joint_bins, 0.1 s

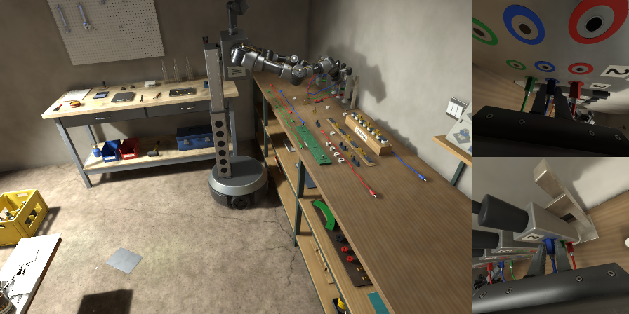R joints 67 18 -47 51 -52 -22 100, 806 -150 1059, 60 42 -68, 4 -87 -50, 19. L joints 52 28 -52 55 -25 14 122, 783 192 1008, 68 -68 -27, 2 -34 94, 16. Torso joints 851. Base. Camera -60 -2064 1797, 2 83 -56, 99 -7 -7

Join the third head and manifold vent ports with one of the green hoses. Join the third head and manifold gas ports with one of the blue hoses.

129 127 128 126 129 129 127 72 129 127 128 126 128 129 128 72 128 128 128 128
